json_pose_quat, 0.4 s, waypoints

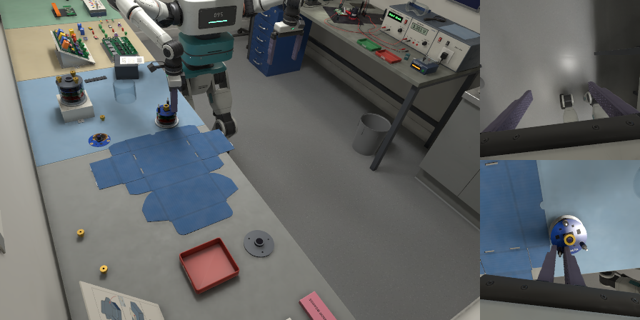R 470 -365 87, 0 0 -100, -96 28 0, 16. L 491 155 235, 0 0 -100, 0 -100 0, 128. Base. Camera 1612 -833 948, -59 44 -68, 51 85 11
{"right": {"position": [0.470, -0.365, 0.087], "rotation": [0.001, 0.601, -0.799, -0.001], "gripper": 0.016}, "left": {"position": [0.491, 0.155, 0.235], "rotation": [0.000, 1.000, 0.001, 0.000], "gripper": 0.128}, "base": [0.000, 0.000, 0.000]}

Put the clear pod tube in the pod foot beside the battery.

{"right": {"position": [0.440, -0.381, 0.136], "gripper": 0.056}}
